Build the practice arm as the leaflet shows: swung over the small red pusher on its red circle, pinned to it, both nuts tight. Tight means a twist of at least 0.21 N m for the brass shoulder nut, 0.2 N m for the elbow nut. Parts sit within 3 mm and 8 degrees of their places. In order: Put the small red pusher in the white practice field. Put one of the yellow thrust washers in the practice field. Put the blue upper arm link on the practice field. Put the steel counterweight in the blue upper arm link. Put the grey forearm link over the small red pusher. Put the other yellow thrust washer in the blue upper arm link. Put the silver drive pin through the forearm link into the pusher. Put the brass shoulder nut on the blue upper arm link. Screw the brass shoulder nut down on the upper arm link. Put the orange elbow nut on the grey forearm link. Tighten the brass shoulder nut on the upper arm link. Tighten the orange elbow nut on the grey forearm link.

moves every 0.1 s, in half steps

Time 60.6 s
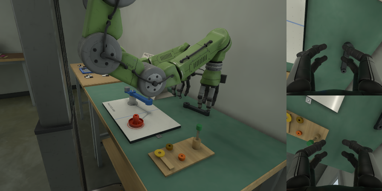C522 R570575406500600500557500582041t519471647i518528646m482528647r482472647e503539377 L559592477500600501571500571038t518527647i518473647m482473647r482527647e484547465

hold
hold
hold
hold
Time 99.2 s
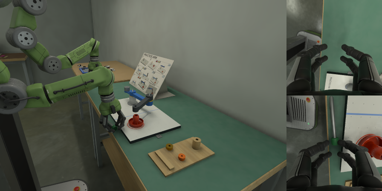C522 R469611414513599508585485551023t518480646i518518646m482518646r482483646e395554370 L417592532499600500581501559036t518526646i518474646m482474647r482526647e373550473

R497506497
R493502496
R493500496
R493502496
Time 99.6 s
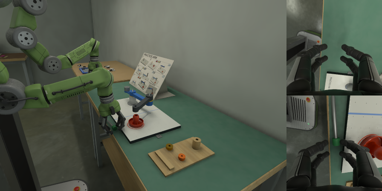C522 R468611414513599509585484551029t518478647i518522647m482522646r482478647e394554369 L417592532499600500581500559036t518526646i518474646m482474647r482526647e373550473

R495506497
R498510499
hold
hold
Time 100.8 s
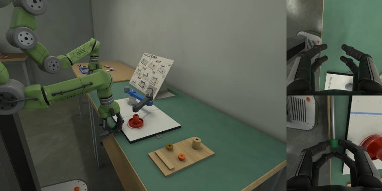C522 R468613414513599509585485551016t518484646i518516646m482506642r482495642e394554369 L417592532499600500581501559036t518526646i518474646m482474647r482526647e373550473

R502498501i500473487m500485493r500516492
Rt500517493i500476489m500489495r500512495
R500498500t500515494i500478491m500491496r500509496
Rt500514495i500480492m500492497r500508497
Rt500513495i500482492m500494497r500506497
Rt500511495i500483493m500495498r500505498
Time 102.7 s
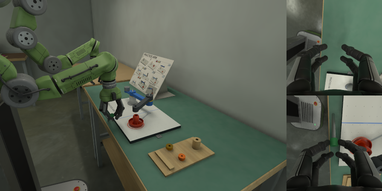C522 R467597420504600502586496552017t518483647i518516647m482511644r482491645e403550375 L417592532499600500581501559036t518526646i518474646m482474647r482526647e373550473

R476458542496500507500
R474466542497500505500
R474474542
R476482540e508490514
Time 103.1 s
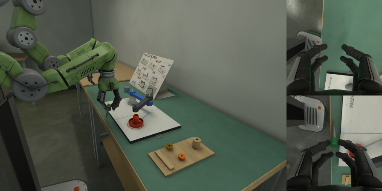C522 R462590429500600500586500552017t518483647i518516647m482511644r482490645e406547379 L417592532499600500581501559036t518526646i518474646m482474647r482526647e373550473

R477490536i500493498e505492511
R483494528e505496509
R486498518e502500508
R494498508e501500504
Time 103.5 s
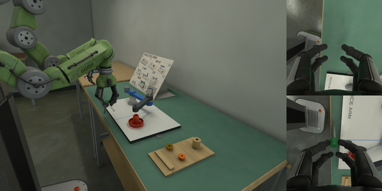C522 R458589436500600499586500552017t518483647i518517647m482511644r482490645e407546381 L417592532499600500581501559036t518526646i518474646m482474647r482526647e373550473

Re500500500
hold
R498498499
hold
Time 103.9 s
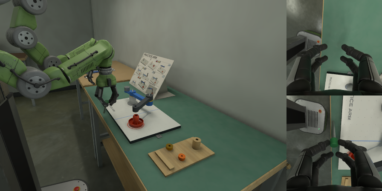C522 R458589436500600500586500552017t518483647i518517647m482511644r482490645e407546381 L417592532499600500581501559036t518526646i518474646m482474647r482526647e373549473

hold
R503492497500498500500t500507498i500491497m500499500r500502499
R509482495499494498500t500511496i500484494m500493497r500508497
R517468493498488494500t500515494i500479491m500487495r500513494
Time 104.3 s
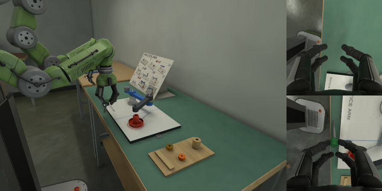C522 R459587436501600500585500553017t518484647i518516647m482509644r482492644e408545382 L417592532499600500581501559036t518526646i518474646m482474647r482526647e373549473

R525456491497484490500i500478490
R535444490494480487500t500515494m500490496
R540436489492476486500
R546428487491470484500
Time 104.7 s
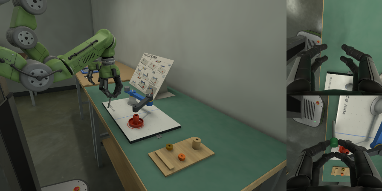C522 R466576434509600497576495565016t518484646i518516647m482506643r482495643e410539384 L417592532499600500581501559036t518526646i518474646m482474647r482526647e373549473

R550426486491466482500
R553430483490464478500
R553436481490464478500
R553444481490462478500
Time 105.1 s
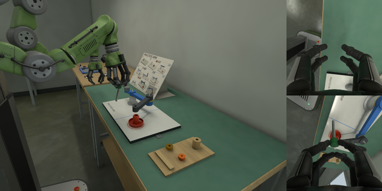C522 R478561431525597494555491583016t518484646i518516647m482506643r482495643e412533385 L417592532499600500581501559036t518526646i518474646m482474647r482526647e373549473

R551454482492462477500e501492498
R547470481492464477500e498502492
R542484480490466480500e495508489
R538494481491470482500
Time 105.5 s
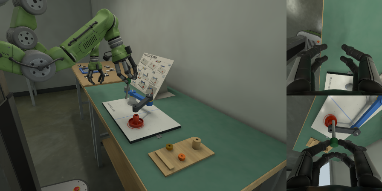C522 R489554427540591497529491595016t518484646i518516647m482506643r482495643e412532384 L417593532499600500581501559036t518526646i518474646m482474647r482526647e373550473

R533496485493472483500
R527500486496476485500
R520502488497482488500
R512506490498488492500
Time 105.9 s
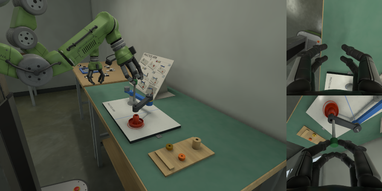C522 R496554425550587501511493599016t518484646i518516647m482506643r482495643e411536382 L417592532499600500581501559036t518526646i518474646m482474647r482526647e373550473

R506508492498492494500
hold
hold
hold
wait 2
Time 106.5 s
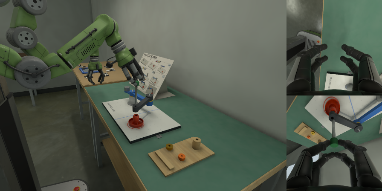C522 R497555424552585502507493599016t518484646i518516647m482506643r482495643e410537381 L417592532499600500581501559036t518526646i518474646m482474647r482526647e373550473

R496504499499500498500e501512502
R491510498497500497500e494516500
R489512499496500495500e489514497
R491508498e488508495
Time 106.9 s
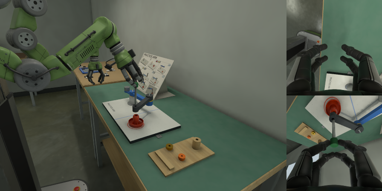C522 R496557424554584501507495600016t518484646i518516647m482506643r482495643e409539380 L417592532499600500581500559036t518526646i518474646m482474647r482526647e373550473

R495506497e493504496
R497502497499500498500e495500497
R498500499
hold
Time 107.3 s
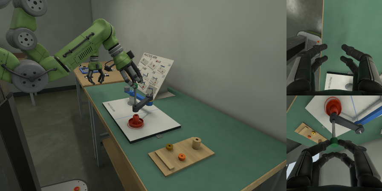C522 R495558424555584500507495600016t518484646i518516647m482506643r482495643e408540380 L417592532499600500581501559036t518526646i518474646m482474647r482526647e373550473

hold
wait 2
R499500498
R499506498
R499510498
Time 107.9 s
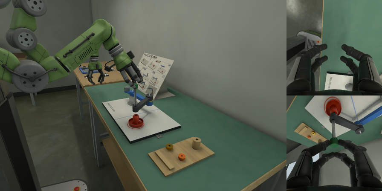C522 R496559424555584500507495600016t518484646i518516647m482506643r482495643e408540380 L417592532499600500581501559036t518526646i518474646m482474647r482526647e373550473

R498510501
R498510501
R498506499
hold
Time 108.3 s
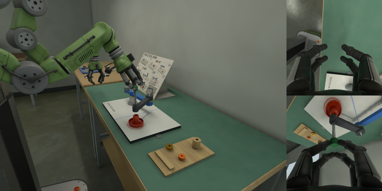C522 R496561424555584500507495600016t518484646i518516647m482506643r482495643e407541379 L417592532499600500581501559036t518526646i518474646m482474647r482526647e373550473

hold
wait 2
R500506500
R500514500
R501522502
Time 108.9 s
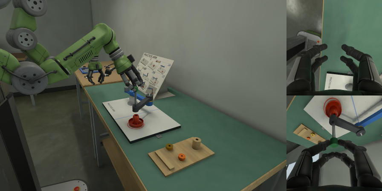C522 R496563424555584500507495600016t518484646i518516647m482506643r482495643e407541379 L417592532499600500581501559036t518526646i518474646m482474647r482526647e373550473

R501526504
R501532504
R501532502
R500528500
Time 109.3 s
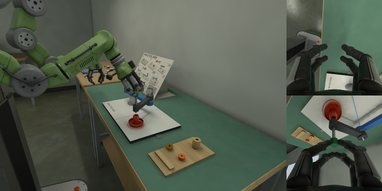C522 R496569425555584500507495600016t518484646i518516647m482506643r482495643e407544379 L417592532499600500581501559036t518526646i518474646m482474647r482526647e373550473

R499524498
R498520499
R498518499
R498516499
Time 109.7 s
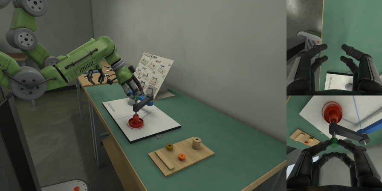C522 R496574425555584500507495600016t518484646i518516647m482506643r482495643e406545378 L417592532499600500581501559036t518526646i518474646m482474647r482526647e373550473

R498516499
R497516497
R496512495
R496510495
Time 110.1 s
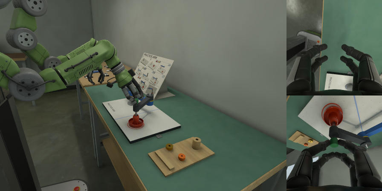C522 R496578425555584500507495600016t518484646i518516647m482506643r482495643e405546377 L417592532499600500581501559036t518526646i518474646m482474647r482526647e373550473

R496508495
hold
Rt500511496i500484494m500493497r500507497
Rt500504499i500494498m500498499r500502499
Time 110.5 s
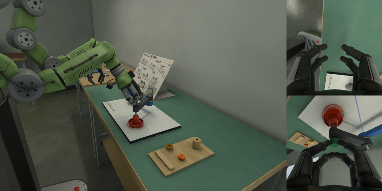C522 R496579425555584500507495600016t518484647i518516647m482506643r482495643e404547377 L417592532499600500581501559036t518526646i518474646m482474647r482526647e373550473

Rt500499500i500501500m500501500r500499500
Rt500499500i500501500m500501500r500499500
Rt500498500i500502500m500502500r500498500
Rt500498500i500502500m500502500r500498500
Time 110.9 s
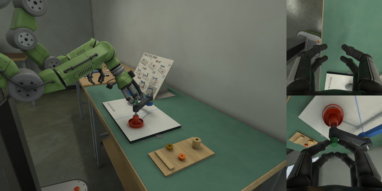C522 R496579425555584500507495600021t518481647i518518647m482508643r482493643e404547377 L417592532499600500581501559036t518526646i518474646m482474647r482526647e373550473

Rt500495500i500505500m500508501r500492501
Rt500494499i500506499m500512502r500487502
R499500498t500496499m500512502r500487502
Ri500502500m500509502r500491502
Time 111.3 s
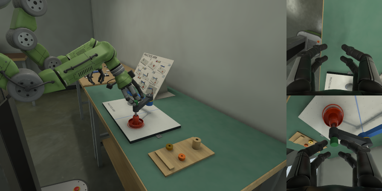C522 R496579425555584500507495600032t518476646i518524646m482520645r482480645e404547377 L417592532499600500581501559036t518526646i518474646m482474647r482526647e373550473

Rr500495501
Rm500503501r500497501
hold
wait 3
R499494498500500506500
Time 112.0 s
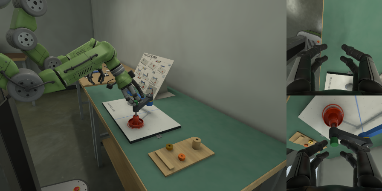C522 R496579425554584500507495600032t518476646i518524647m482523646r482477646e404547377 L417592532499600500581501559036t518526646i518474646m482474647r482526647e373550473

R501490498500500515500
R506484498502502529500
R508480498501502541500
R508476500499502550500
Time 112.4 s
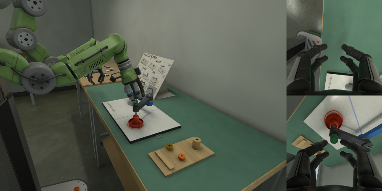C522 R497576425534594500509497600032t518476646i518524647m482523646r482477646e413542382 L417592532499600500581500559036t518526646i518474646m482474647r482526647e373550473

R508478500501502554500
R508482498501502549500
R505486496501500541500t500497500i500504499m500504500r500496500
R506490490500490523500t500496500i500504499r500495500
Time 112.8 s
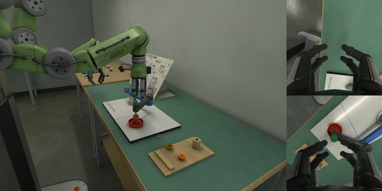C522 R498573425501600500509500600035t518474646i518525646m482525646r482475646e430530389 L418593532499600500581501559036t518526646i518474646m482474647r482526647e373550473

R510494483500476508500i500504500m500504500
R519498470501450502500
R530498458500426500500e516474489 Le501502502
R540500449499412498500
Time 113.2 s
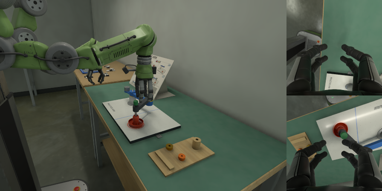C522 R503573418499600500468499595040t518472646i518528647m482528646r482472646e434526388 L417592532499600500581500559036t518526646i518474646m482474647r482526647e373551473

R543500446499406498500
R543500446499402498500
R543500444499402498500
R541514445500402500500
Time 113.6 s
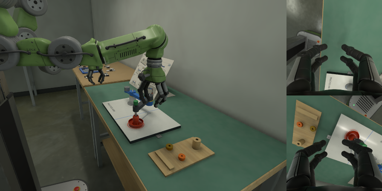C522 R513573406499600500414499550040t518472646i518528647m482528646r482472646e439521385 L417592532499600500581501559036t518526646i518474646m482474647r482526647e373551473

R541530445500404500500
R543552444499404498500
R543568446501404498500
R538576452501410498500
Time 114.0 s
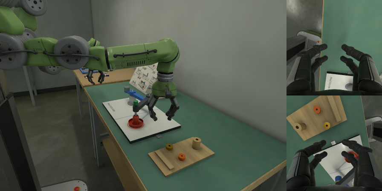C522 R522585395498600500402498482040t518472646i518528647m482528646r482472646e446520382 L417592532499600500581500559036t518526646i518474646m482474647r482526647e373551473

R534574457499422498500
R524566466499442496500
R514552477501460496500
R505534488501480496500
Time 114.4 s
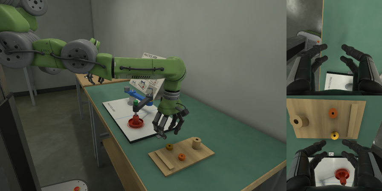C522 R527599389499600500416499446040t518472646i518528647m482528646r482472646e452523379 L418592532499600500581500559036t518526646i518474646m482474647r482526647e373551473

R499518498499492498500
R498508501
hold
hold
hold
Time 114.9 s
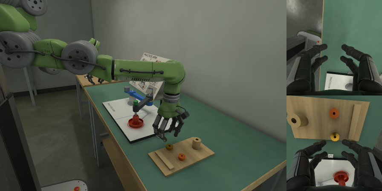C522 R527600389499600500417499445040t518472646i518528647m482528646r482472646e452524379 L417592532499600500581501559036t518526646i518474646m482474647r482526647e373551473

hold
R495502495500490500500
R494510493501480498500
R494524493501478498500
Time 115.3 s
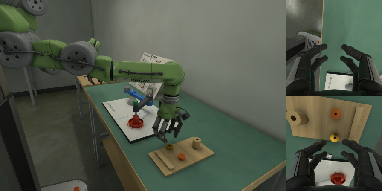C522 R527602388500600500422500437040t518472646i518528647m482528646r482472646e451524379 L417592532499600500581501559036t518526646i518474646m482474647r482526647e373551473

R492536494500480500500
R495538495500488500500
R497536497t500502500i500497500m500498500r500502500
R499524498t500504500i500495500m500495500r500504500
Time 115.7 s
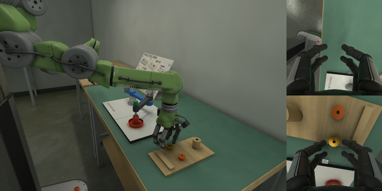C522 R526610387500600500427500432038t518473646i518527647m482527646r482472646e452527379 L417592532499600500581501559036t518526646i518474646m482474647r482526647e373551473

R498512499i500495500r500504500
Rt500504500i500495500m500495500r500504500
Rt500504500i500495500m500495500r500504500
Rr500504500
